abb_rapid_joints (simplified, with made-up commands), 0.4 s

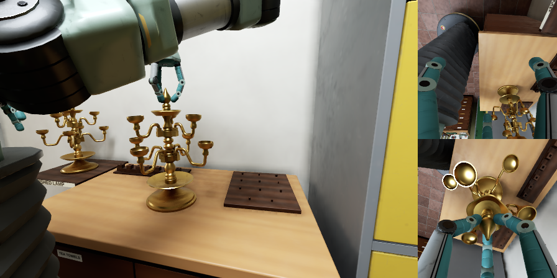R joints 142 62 -118 110 -106 124 -142, 389 -359 1219, 0 0 -100, 80 -60 0, 25, tips 0 -20 147, 18 10 148, -19 11 148. L joints 89 30 -64 106 -117 125 40, 429 73 1153, -14 -28 -95, 99 4 -15, 142, tips 0 82 147, 71 -41 147, -71 -41 147. Torso joints 429. Base. Camera -209 -340 1198, 96 -23 -18, -24 -97 -2
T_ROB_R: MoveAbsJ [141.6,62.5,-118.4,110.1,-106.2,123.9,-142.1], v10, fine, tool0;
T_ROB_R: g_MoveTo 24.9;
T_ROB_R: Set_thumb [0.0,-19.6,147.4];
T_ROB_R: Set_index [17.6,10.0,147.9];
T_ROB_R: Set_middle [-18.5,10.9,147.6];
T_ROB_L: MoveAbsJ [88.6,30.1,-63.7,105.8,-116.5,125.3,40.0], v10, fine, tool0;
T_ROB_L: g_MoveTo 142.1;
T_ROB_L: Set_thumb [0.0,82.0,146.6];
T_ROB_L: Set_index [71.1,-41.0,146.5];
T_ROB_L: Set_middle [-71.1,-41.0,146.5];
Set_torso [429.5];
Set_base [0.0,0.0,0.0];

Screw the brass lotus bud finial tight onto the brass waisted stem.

T_ROB_R: MoveAbsJ [139.6,63.0,-115.7,110.2,-107.6,125.5,-97.4], v30, fine, tool0;
T_ROB_R: g_MoveTo 6.5;
T_ROB_R: Set_thumb [0.0,-2.2,138.3];
T_ROB_R: Set_index [-6.2,-3.1,132.7];
T_ROB_R: Set_middle [4.0,-3.4,133.4];
T_ROB_L: MoveAbsJ [88.6,30.1,-63.7,105.9,-116.5,125.3,40.0], v10, fine, tool0;
